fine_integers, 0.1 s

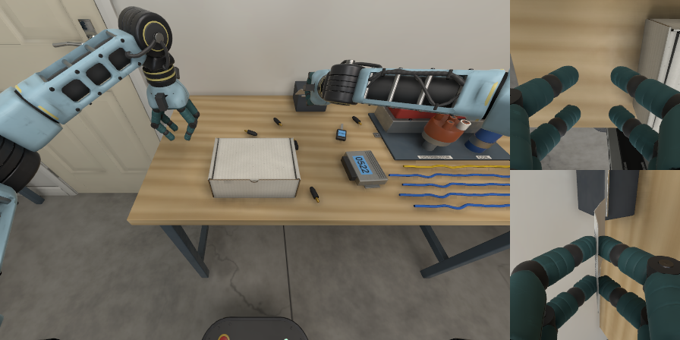R 711 -175 175, 86 0 -51, -51 0 -86, 0, tips 19 -4 131, 19 7 131, -19 7 130, -19 -4 131. L 552 191 149, 0 0 -100, 0 -100 0, 24, tips 18 20 131, 19 -20 131, -19 -20 131, -19 20 131. Base. Head 0 50. Camera 132 0 495, 64 0 -77, 0 -100 0
71078,-17543,17524,-15939,15877,-9072,0,1857,-442,13109,1857,666,13115,-1857,726,13004,-1857,-429,13076,55215,19126,14856,31396,44,-58,2371,1830,1961,13142,1857,-2029,13085,-1857,-2009,13114,-1857,2011,13098,0,0,0,-1,8720

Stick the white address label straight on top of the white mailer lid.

65376,-12636,17633,-16125,16063,-8891,0,1857,755,12542,1857,-1004,12269,-1857,-585,12336,-1857,1103,12251,55190,19110,14879,31398,41,-42,2382,1830,1967,13139,1857,-2039,13079,-1857,-2075,13107,-1857,2022,13093,4,3,-2,2,8711
